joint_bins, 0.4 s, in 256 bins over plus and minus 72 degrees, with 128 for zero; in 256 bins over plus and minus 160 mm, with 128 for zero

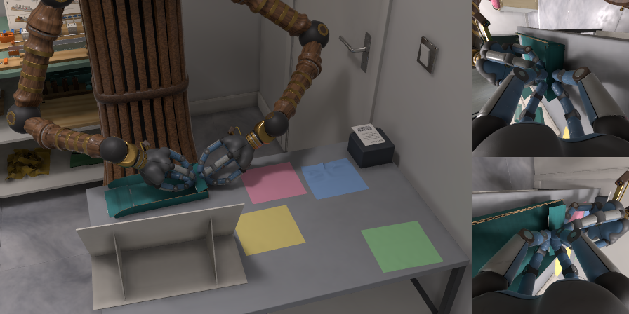R joints 77 28 -111 113 68 -66 -9, 477 65 37, -1 80 -60, 70 44 56, 2, tips 0 -10 179, 12 1 179, -1 11 179, -12 0 180. L joints 83 59 -122 111 106 -45 -32, 479 121 40, 2 -85 -53, -71 36 -60, 21, tips 0 20 179, 21 -1 179, 1 -21 179, -18 0 178. Torso joints 350. Base. Camera 1927 -187 1296, -75 21 -62, 28 96 -1

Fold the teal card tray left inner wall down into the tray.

128 128 128 127 128 129 127 0 128 128 128 128 128 128 129 129 128 128 128 128 128 128 128 128 128 128 128 8 128 128 128 127 129 127 127 129 128 127 128 128 128 128 128 128
